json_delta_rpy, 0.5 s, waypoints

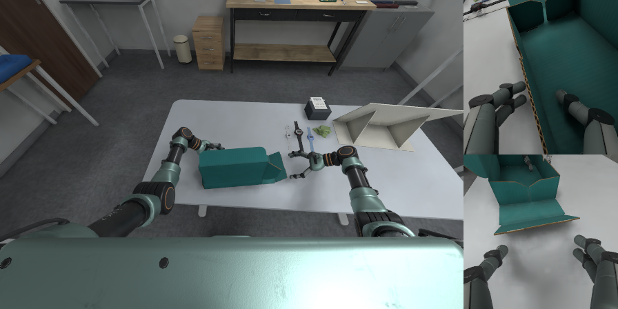R 500 -313 42, 17 75 -64, 99 -15 9, 102, tips 0 -60 146, 12 59 146, -12 59 147. L 559 61 26, -2 -69 -73, -94 27 -23, 45, tips 0 32 145, 12 -31 147, -12 -30 147. Base. Head 0 57. Camera 118 -2 741, 54 0 -84, 0 -100 0

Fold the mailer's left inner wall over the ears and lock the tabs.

{"right": {"position": {"x": -2.6, "y": 46.4, "z": -19.7}, "rotation": {"roll": -0.4, "pitch": 0.1, "yaw": -0.5}, "grip": 0.80, "thumb": {"thumb_x": 0.0, "thumb_y": 0.4, "thumb_z": -0.1}, "index": {"index_x": 0.0, "index_y": -1.0, "index_z": 0.0}, "middle": {"middle_x": 0.0, "middle_y": 0.3, "middle_z": 0.0}}, "left": {"position": {"x": 0.1, "y": 0.4, "z": -10.0}, "rotation": {"roll": 0.2, "pitch": -0.5, "yaw": 0.2}, "grip": 0.38, "thumb": {"thumb_x": 0.0, "thumb_y": 3.1, "thumb_z": 1.3}, "index": {"index_x": 0.0, "index_y": 0.4, "index_z": -0.1}, "middle": {"middle_x": 0.0, "middle_y": -0.3, "middle_z": 0.1}}, "base": {"forward": 0.1, "left": 0.0, "turn_left": 0.0}}
